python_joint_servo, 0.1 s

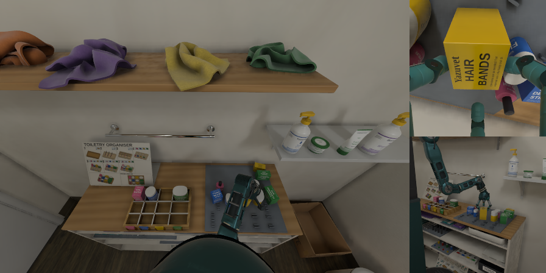R joints 18 11 96 -24 -82 -111, 483 -147 102, 23 16 -96, -11 98 13, 72, tips 0 -44 152, 35 20 152, -42 24 152. Torso joints 765. Base. Head 8 44. Camera 111 11 884, 71 10 -69, 14 -99 0
arm.servo_j([0.319, 0.194, 1.668, -0.427, -1.429, -1.931])
arm.gripper.move(0.072)
arm.move_thumb(0.000, -0.044, 0.152)
arm.move_index(0.035, 0.020, 0.152)
arm.move_middle(-0.042, 0.024, 0.152)
torso.move(0.765)
base.move(0.000, 0.000, 0.000)
head.move(0.139, 0.767)

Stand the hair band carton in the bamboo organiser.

arm.servo_j([0.319, 0.195, 1.667, -0.427, -1.429, -1.930])
arm.gripper.move(0.056)
arm.move_thumb(0.000, -0.037, 0.153)
arm.move_index(0.026, 0.016, 0.153)
